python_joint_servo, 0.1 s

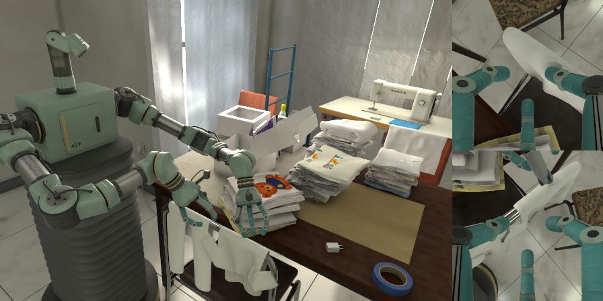R joints 73 10 -77 94 72 -86 173, 585 102 916, 49 37 -79, 44 -89 -15, 52, tips 0 -34 147, 30 17 147, -30 17 147. L joints 59 29 -49 68 -138 75 -110, 713 190 858, 49 -37 -79, -44 -89 15, 51, tips 0 33 147, 29 -17 147, -29 -17 147. Torso joints 342. Camera 1110 -545 1554, -52 74 -43, 81 59 3
right.servo_j([1.269, 0.182, -1.350, 1.642, 1.263, -1.501, 3.027])
right.gripper.move(0.052)
right.move_thumb(0.000, -0.034, 0.147)
right.move_index(0.030, 0.017, 0.147)
right.move_middle(-0.030, 0.017, 0.147)
left.servo_j([1.033, 0.507, -0.851, 1.187, -2.403, 1.305, -1.920])
left.gripper.move(0.051)
left.move_thumb(0.000, 0.033, 0.147)
left.move_index(0.029, -0.017, 0.147)
left.move_middle(-0.029, -0.017, 0.147)
torso.move(0.342)

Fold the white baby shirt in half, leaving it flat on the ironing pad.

right.servo_j([1.269, 0.182, -1.350, 1.640, 1.263, -1.500, 3.025])
right.move_index(0.029, 0.017, 0.147)
right.move_middle(-0.029, 0.017, 0.147)
left.servo_j([1.034, 0.495, -0.859, 1.190, -2.414, 1.305, -1.903])
left.gripper.move(0.055)
left.move_thumb(0.000, 0.039, 0.148)
left.move_middle(-0.030, -0.017, 0.147)
